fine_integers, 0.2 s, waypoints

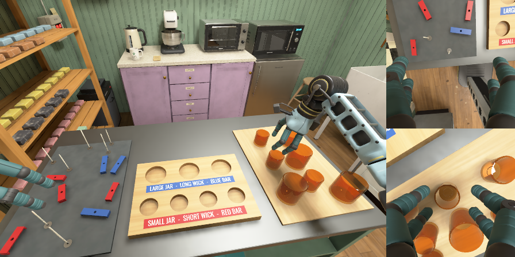R 582 -326 124, 10 24 -97, 93 -37 0, 55, tips 19 -36 131, 19 36 131, -19 36 131, -19 -36 131. L 322 320 266, 21 0 -98, 0 -100 0, 112, tips 19 66 131, 19 -66 131, -19 -66 131, -19 66 131. Base. Camera 139 -3 547, 78 -3 -62, -4 -100 0
58199,-32588,12449,-24667,-16667,-3287,5543,1858,-3574,13085,1857,3589,13101,-1857,3594,13103,-1857,-3578,13103,32188,31995,26584,31224,-56,3307,11170,1857,6610,13104,1857,-6607,13105,-1857,-6607,13105,-1857,6612,13102,0,0,0

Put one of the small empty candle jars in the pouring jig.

57268,-32879,12380,-24323,-17699,-2541,5572,1858,-3677,13100,1857,3573,13120,-1857,3572,13120,-1857,-3571,13105,32191,31990,26586,31225,-58,3313,11170,1857,6610,13104,1857,-6607,13105,-1857,-6607,13105,-1857,6614,13101,-24,21,0
